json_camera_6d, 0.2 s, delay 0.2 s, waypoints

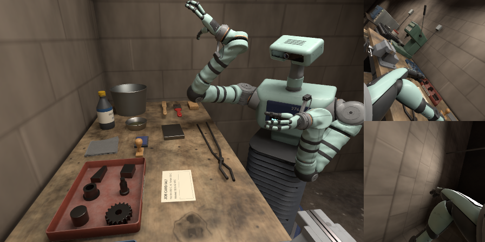R 35 -389 768, -80 -27 53, -34 -53 -78, 81, tips 13 -31 89, 18 110 90, 3 111 91. L 302 -8 683, -94 -16 30, 33 -40 85, 81, tips 13 10 103, 20 -89 104, 6 -89 105. Camera 455, -1 -92 -40
{"right": {"position": [0.035, -0.389, 0.768], "rotation": [-0.493, 0.804, -0.334, -0.340, -0.531, -0.776], "gripper": 0.081, "thumb": [0.013, -0.031, 0.089], "index": [0.018, 0.110, 0.090], "middle": [0.003, 0.111, 0.091]}, "left": {"position": [0.302, -0.008, 0.683], "rotation": [0.015, -0.903, -0.429, 0.334, -0.400, 0.854], "gripper": 0.081, "thumb": [0.013, 0.010, 0.103], "index": [0.020, -0.089, 0.104], "middle": [0.006, -0.089, 0.105]}}

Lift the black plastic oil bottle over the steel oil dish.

{"right": {"position": [-0.009, -0.350, 0.717], "rotation": [-0.466, 0.328, 0.822, -0.811, 0.213, -0.544], "gripper": 0.081, "thumb": [0.013, -0.031, 0.090], "index": [0.018, 0.110, 0.090], "middle": [0.003, 0.110, 0.091]}, "left": {"position": [0.302, -0.008, 0.683], "rotation": [0.020, -0.908, -0.419, 0.332, -0.390, 0.859], "gripper": 0.081, "thumb": [0.013, 0.010, 0.103], "index": [0.020, -0.089, 0.104], "middle": [0.006, -0.089, 0.105]}}
